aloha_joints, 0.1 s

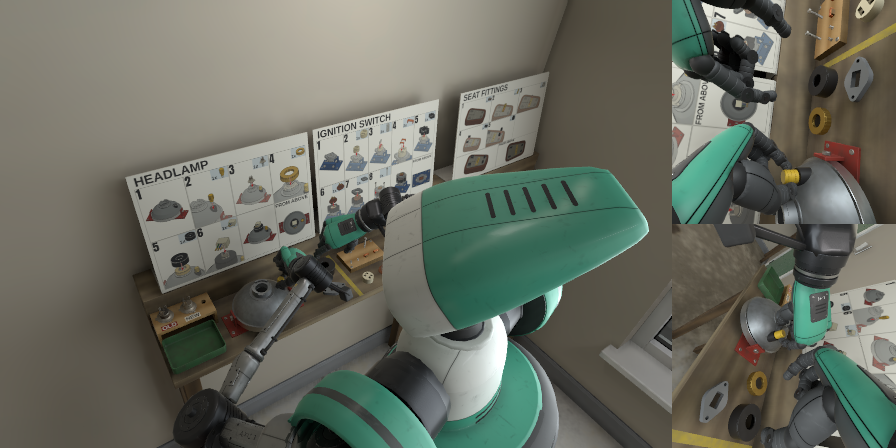R joints 56 82 -53 134 69 -49 -14, 447 -209 130, 38 -17 -91, 47 88 3, 44, tips 15 7 124, 15 87 125, 6 44 74, -10 40 66, -22 39 60. L joints 61 17 -71 110 14 -79 13, 496 -79 93, 51 25 -82, -56 83 -9, 6, tips 13 -32 125, 17 -60 126, 7 -45 62, -10 -43 56, -22 -42 51. Torso joints 253. Base. Camera -73 428 901, 49 -60 -63, -75 -66 5
[1.060, 0.288, -1.232, 1.912, 0.247, -1.374, 0.232, 0.06, 0.013, -0.032, 0.125, 0.017, -0.060, 0.126, 0.007, -0.045, 0.062, -0.010, -0.043, 0.056, -0.022, -0.042, 0.051, 0.981, 1.433, -0.920, 2.341, 1.205, -0.850, -0.251, 0.46, 0.015, 0.007, 0.124, 0.015, 0.087, 0.125, 0.006, 0.044, 0.074, -0.010, 0.040, 0.066, -0.022, 0.039, 0.060, 0.253, 0.000, 0.000, 0.000]

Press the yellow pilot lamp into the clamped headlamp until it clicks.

[1.068, 0.286, -1.222, 1.920, 0.259, -1.391, 0.226, 0.08, 0.013, -0.031, 0.125, 0.017, -0.062, 0.126, 0.007, -0.045, 0.063, -0.010, -0.043, 0.056, -0.022, -0.042, 0.051, 0.980, 1.432, -0.921, 2.341, 1.205, -0.849, -0.251, 0.46, 0.015, 0.007, 0.124, 0.015, 0.087, 0.125, 0.006, 0.044, 0.074, -0.010, 0.040, 0.065, -0.021, 0.039, 0.060, 0.253, 0.000, 0.000, 0.000]
